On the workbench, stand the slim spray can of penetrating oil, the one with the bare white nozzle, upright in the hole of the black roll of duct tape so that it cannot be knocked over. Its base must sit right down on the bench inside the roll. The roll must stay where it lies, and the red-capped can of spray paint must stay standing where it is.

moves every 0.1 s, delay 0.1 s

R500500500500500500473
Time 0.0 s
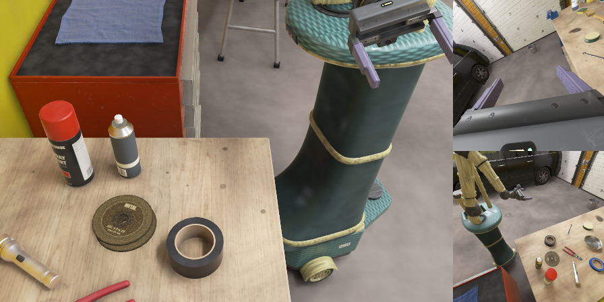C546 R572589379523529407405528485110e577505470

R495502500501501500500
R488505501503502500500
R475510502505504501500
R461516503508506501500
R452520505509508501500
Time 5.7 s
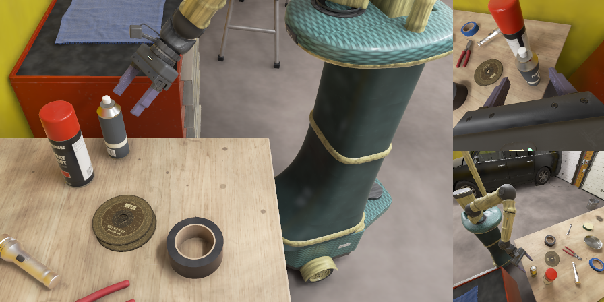C546 R444653434437563455442500582080e522555432

R478523484
R478522484
R482518488
R489511493
R494506495500500500461
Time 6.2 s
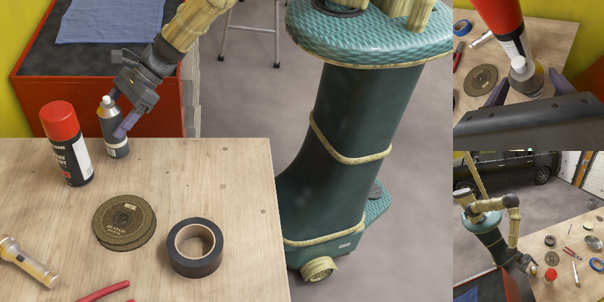C546 R433664426437563455442500582080e516568430

hold
R499501499
hold
hold
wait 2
R500494500
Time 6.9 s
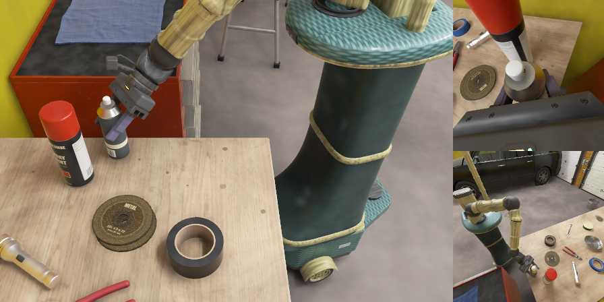C546 R432665425437563455442500582052e516568430

R502487497
R507476490
R514468483500499500500
R522467472500498501500
R527472464500497501500
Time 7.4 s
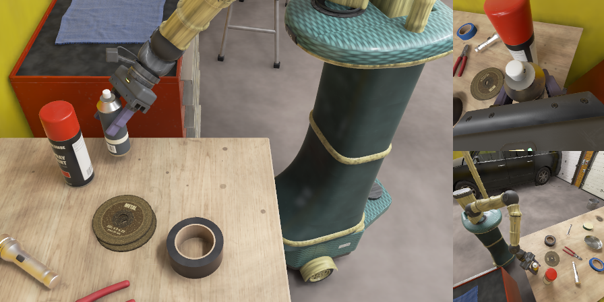C546 R436654419437563455441500581052e525557428

R530480459500497500500
R532486458500496500500
R532492456500496500500
R532496456500496500500e528495490
R533497455500496500500
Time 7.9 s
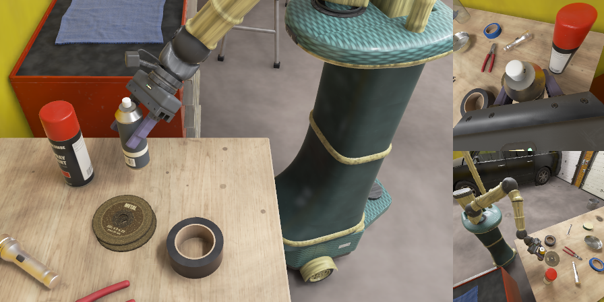C546 R453647396440563451436500577052e542551423

R534499456500496500500
R534499456500496500500
R533500456500497500500
R532499456500497500500
R531499458499497500500
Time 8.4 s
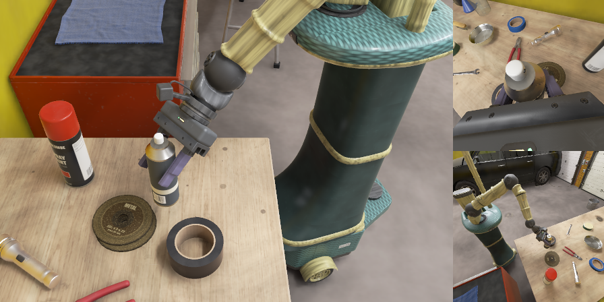C546 R472647371444564447431500572052e558553417

R527500464499497500500
R522500472500498500500
R515500481
R509501489
R504501495
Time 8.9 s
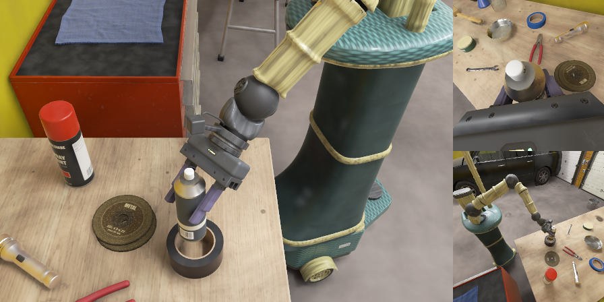C546 R483647355446563445429500570052e566556414

R501499499
hold
hold
hold
hold
R500499501
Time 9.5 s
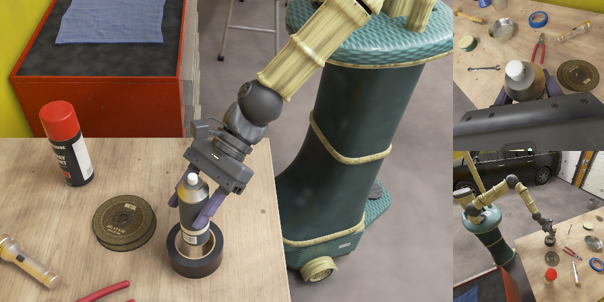C546 R484647354446563445429500570052e566556414

R499499501
hold
R500499501
hold
hold
R500504501
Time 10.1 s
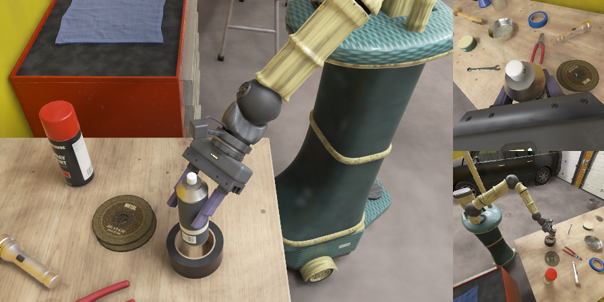C546 R484647354446563445429500570052e566556414

R500510502
R500518502
R500525502
R500525501e498522492
R500523501e498519494
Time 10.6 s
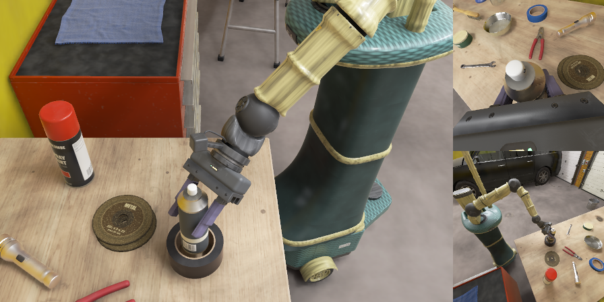C546 R483658355446563445429500570052e566565410

R501518501
R501514501
R501508500
R501504501
R500501501
